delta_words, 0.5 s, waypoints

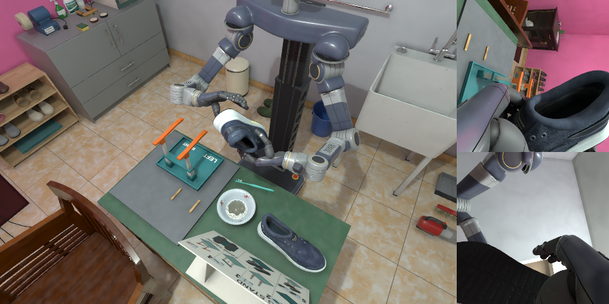R -14 633 629, 55 35 -76, 76 -59 28, 96, tips 15 -12 123, 21 104 125, 4 107 125, -12 107 122, -28 104 102. L 40 664 550, -56 -38 73, 76 -59 28, 66, tips 15 -10 125, 20 -91 128, 4 -91 125, -12 -94 121, -27 -94 107. Base. Camera 1039, -4 80 60, 100 5 0

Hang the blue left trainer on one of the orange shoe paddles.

R right 4 down 6 near 8 tipaway 1 tipright 1t500500501i500502499r500499500l500500500 L right 0 tipaway 0 close 15t496464491i500509501m501515499r501507500l499501501 B500500500
